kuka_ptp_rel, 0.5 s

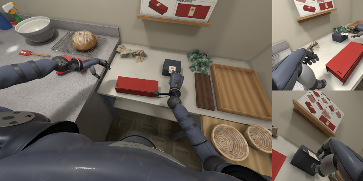R joints 8 17 -36 96 -67 -36 85, 602 -119 82, 79 0 -62, 62 0 79, 14, tips 15 26 124, 15 67 126, 6 43 75, -10 40 66, -21 39 59. L joints 36 84 -61 110 121 -19 -22, 475 300 146, 6 -48 -88, -92 31 -23, 63, tips 15 -8 124, 21 -85 125, 4 -86 125, -13 -86 122, -28 -89 109. Torso joints 780. Base. Camera 115 15 636, 49 12 -86, 23 -97 0

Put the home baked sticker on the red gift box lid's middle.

R: PTP_REL {A1 4.02, A2 -2.13, A3 0.82, A4 -5.87, A5 -0.47, A6 1.81, A7 1.29}
L: PTP_REL {A1 0.02, A2 0.06, A3 -0.03, A4 0.13, A5 -0.14, A6 0.07, A7 0.15}
L: GRIP(62.7)
